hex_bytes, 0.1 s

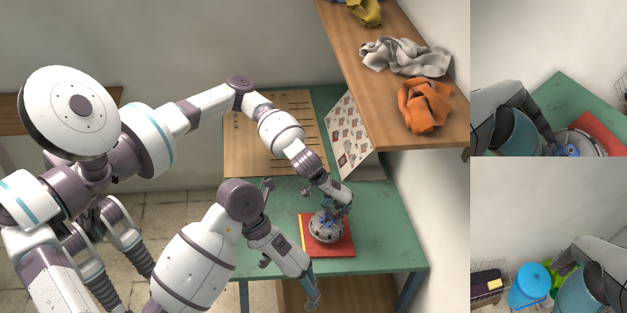R 84 893 507, 0 100 0, 75 0 -66, 119, tips 21 -14 152, 30 130 154, 6 130 155. L 307 1224 952, 0 100 -1, -99 0 15, 0, tips 21 -45 152, 25 -70 154, 9 -55 94. Base. Camera 1351, -3 69 72, 100 4 0

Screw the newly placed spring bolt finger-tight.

800800800800800800000800800800800800800800800800800800800800800800FFF7F37F87FF800800800800800800800800800
